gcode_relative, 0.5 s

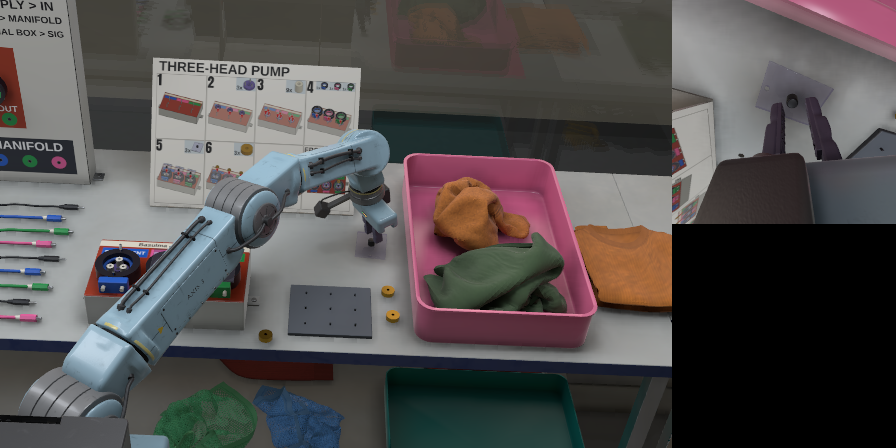R 658 -438 37, 9 -15 -98, -86 -50 0, 22. Camera -809 -322 1177, 79 -3 -61, 1 -100 5

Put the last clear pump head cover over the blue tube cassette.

G91 G1 X-0.3 Y-0.4 Z-17.1
